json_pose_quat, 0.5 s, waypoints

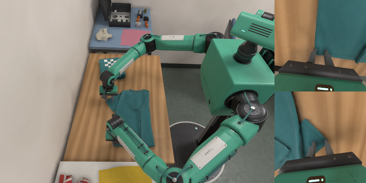R 694 -112 15, 1 0 -100, 100 0 1, 29. L 625 196 15, 0 0 -100, -100 1 0, 27. Base. Camera 570 647 999, -5 -65 -76, -100 2 5
{"right": {"position": [0.694, -0.112, 0.015], "rotation": [0.001, 0.707, 0.707, 0.004], "gripper": 0.029}, "left": {"position": [0.625, 0.196, 0.015], "rotation": [0.002, 0.703, -0.711, -0.001], "gripper": 0.027}, "base": [0.000, 0.000, 0.000]}

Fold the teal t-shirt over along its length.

{"right": {"position": [0.694, -0.112, 0.011], "rotation": [0.000, 0.707, 0.707, 0.004], "gripper": 0.016}, "left": {"position": [0.620, 0.197, 0.013], "gripper": 0.015}}
